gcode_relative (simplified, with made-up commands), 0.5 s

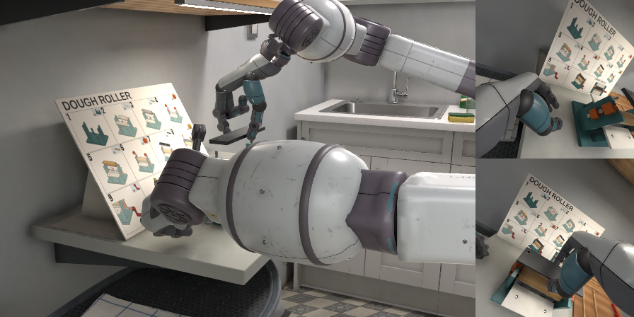R 708 260 1055, 1 -1 -100, 100 -3 1, 21, tips 21 30 153, 23 86 154, 9 56 79. L 697 469 923, -6 -86 -51, -95 -10 28, 24, tips 22 -36 153, 30 -80 155, 6 -80 155. Base. Camera 235 1229 1249, 43 -87 -23, -90 -44 0

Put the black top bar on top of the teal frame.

T1 G91 G1 X0.4 Y0.0 Z-5.4 A0.1 B-0.2 C0.0 S5.4
T2 G91 G1 X0.0 Y0.0 Z0.0 A0.0 B0.0 C0.0 S23.9
